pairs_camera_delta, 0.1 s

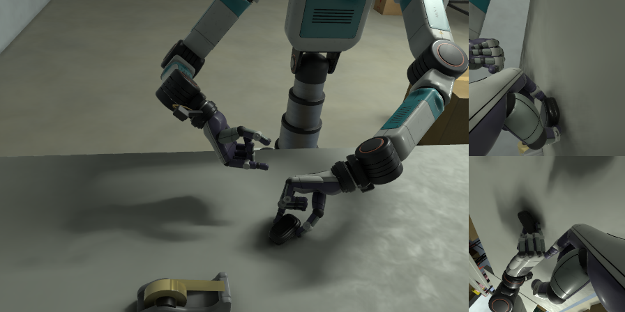R 59 -4 784, 95 16 -25, -3 88 48, 22, tips 15 19 122, 15 76 123, 6 36 87, -9 32 78, -18 32 70. L 110 139 785, -47 88 -5, 79 40 -46, 19, tips 13 -17 122, 15 -69 123, 7 -33 73, -8 -29 66, -17 -31 59. Camera 583, 6 -80 -59

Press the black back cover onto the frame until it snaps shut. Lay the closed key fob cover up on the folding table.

R: position x=+0 y=+0 z=+0 grip=+1 thumb thumb_x=+0 thumb_y=+0 thumb_z=+0 index index_x=+0 index_y=+0 index_z=+0 middle middle_x=+0 middle_y=+0 middle_z=+0 ring ring_x=+0 ring_y=+0 ring_z=-1 little little_x=+0 little_y=+0 little_z=+1 | L: position x=+0 y=+0 z=+0 rotation rx=+0.0 ry=+0.2 rz=+0.0 grip=-15 thumb thumb_x=+1 thumb_y=-4 thumb_z=-1 index index_x=+0 index_y=+4 index_z=+0 middle middle_x=+0 middle_y=+0 middle_z=+3 ring ring_x=-1 ring_y=+0 ring_z=+3 little little_x=+1 little_y=+0 little_z=+3
